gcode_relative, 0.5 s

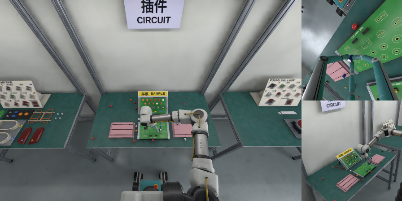R 507 -79 835, -9 -39 -91, 94 26 -20, 12, tips 0 -15 199, 7 4 198, -13 8 199. Base. Camera 76 -5 1883, 58 0 -81, 0 -100 0

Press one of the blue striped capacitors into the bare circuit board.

G91 G1 X1.1 Y6.0 Z-8.6 A-9.8 B0.4 C-1.0 S0.0
M100 (index) 1.6 -0.7 0.5
M100 (middle) -0.1 -1.2 0.0
